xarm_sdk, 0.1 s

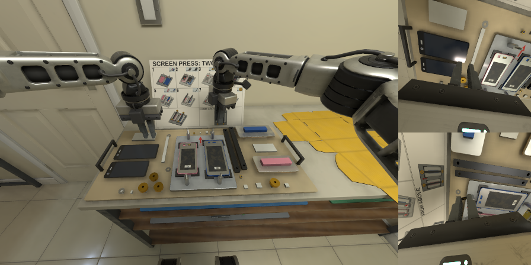R 553 -93 919, 0 0 -100, -93 -37 0, 12. L 460 155 929, 0 0 -100, 1 -100 0, 14. Base. Camera 124 -2 1229, 75 -2 -66, -3 -100 0
right.set_servo_cartesian([553.2, -93.5, 919.4, -179.9, -0.1, -68.1])
right.set_gripper_position(96)
left.set_servo_cartesian([460.4, 155.0, 928.6, 179.9, 0.2, 0.3])
left.set_gripper_position(110)
base.move(0.0, 0.0, 0.0)

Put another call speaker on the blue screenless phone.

right.set_servo_cartesian([536.0, -88.2, 920.8, -179.9, -0.1, -47.6])
right.set_gripper_position(80)
left.set_servo_cartesian([460.2, 155.3, 928.7, 179.8, 0.1, 0.6])
base.move(-0.1, 0.0, 0.0)
